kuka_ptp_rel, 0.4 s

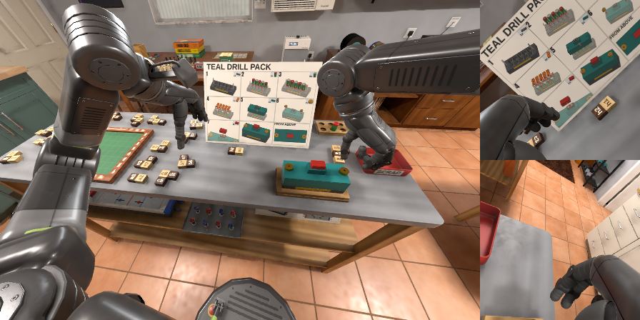R joints 132 13 -125 84 115 -107 159, 486 -160 105, 0 0 -100, -26 -96 0, 35, tips 15 22 124, 24 72 125, 6 72 125, -10 40 66, -21 39 60. L joints 80 53 -30 128 72 -116 54, 414 253 170, 0 0 -100, -100 0 0, 96, tips 15 12 123, 21 -106 124, 4 -106 125, -13 -107 122, -28 -104 102. Torso joints 209. Base. Head 18 40. Camera 131 25 413, 64 24 -73, 31 -95 -4

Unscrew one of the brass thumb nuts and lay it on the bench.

R: PTP_REL {A1 0.23, A2 0.27, A3 0.04, A4 0.50, A5 0.05, A6 0.07, A7 0.22}
R: GRIP(35.3)
L: PTP_REL {A1 0.22, A2 -0.10, A3 0.03, A4 0.26, A5 0.17, A6 -0.28, A7 0.31}
SET_base({forward 0.6, left 0.3, turn_left 0.02})
